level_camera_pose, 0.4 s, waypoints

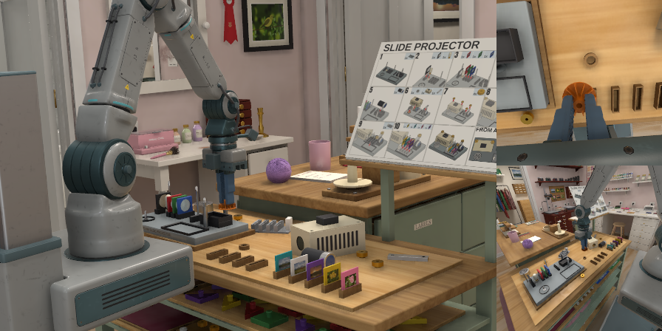R -71 369 1717, 1 100 -1, 68 -1 -73, 13. Base. Camera 505, -1 17 99, 100 5 0
R482592679501600499568499427013 B500500500

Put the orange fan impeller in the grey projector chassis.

R455595705500600500568499427000
